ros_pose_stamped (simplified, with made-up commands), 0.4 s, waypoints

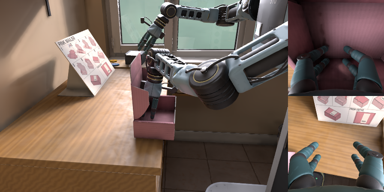R 550 -380 938, 58 12 -81, 16 -99 -3, 84, tips 19 -50 131, 19 50 131, -19 50 131, -19 -49 131. L 486 -34 764, 18 0 -98, 3 100 0, 36, tips 19 26 131, 19 -26 131, -19 -26 131, -19 25 131. Base. Camera 397 731 1181, 13 -90 -41, -99 -13 -3
right_pose: {position: {x: 0.5505, y: -0.3800, z: 0.9379}, orientation: {x: -0.948, y: -0.073, z: -0.308, w: 0.038}}
right_gripper: {position: 0.0837}
right_thumb: {thumb_x: 0.0186, thumb_y: -0.0504, thumb_z: 0.1309}
right_index: {index_x: 0.0186, index_y: 0.0496, index_z: 0.1310}
right_middle: {middle_x: -0.0186, middle_y: 0.0498, middle_z: 0.1312}
right_ring: {ring_x: -0.0186, ring_y: -0.0495, ring_z: 0.1310}
left_pose: {position: {x: 0.4860, y: -0.0338, z: 0.7640}, orientation: {x: 0.013, y: 0.996, z: 0.000, w: 0.088}}
left_gripper: {position: 0.0359}
left_thumb: {thumb_x: 0.0186, thumb_y: 0.0258, thumb_z: 0.1314}
left_index: {index_x: 0.0186, index_y: -0.0262, index_z: 0.1310}
left_middle: {middle_x: -0.0186, middle_y: -0.0258, middle_z: 0.1310}
left_ring: {ring_x: -0.0186, ring_y: 0.0254, ring_z: 0.1309}
base: {forward: 0.0000, left: 0.0000, turn_left: 0.000}

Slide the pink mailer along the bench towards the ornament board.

right_pose: {position: {x: 0.5619, y: -0.4073, z: 0.9426}, orientation: {x: -0.954, y: 0.017, z: -0.299, w: -0.007}}
right_gripper: {position: 0.0845}
right_thumb: {thumb_x: 0.0186, thumb_y: -0.0503, thumb_z: 0.1309}
right_index: {index_x: 0.0186, index_y: 0.0498, index_z: 0.1310}
right_middle: {middle_x: -0.0186, middle_y: 0.0497, middle_z: 0.1310}
right_ring: {ring_x: -0.0186, ring_y: -0.0498, ring_z: 0.1309}
left_pose: {position: {x: 0.4869, y: -0.0371, z: 0.7631}, orientation: {x: 0.013, y: 0.996, z: -0.001, w: 0.088}}
left_gripper: {position: 0.0357}
left_thumb: {thumb_x: 0.0186, thumb_y: 0.0260, thumb_z: 0.1314}
left_index: {index_x: 0.0186, index_y: -0.0264, index_z: 0.1309}
left_middle: {middle_x: -0.0186, middle_y: -0.0262, middle_z: 0.1305}
left_ring: {ring_x: -0.0186, ring_y: 0.0258, ring_z: 0.1309}
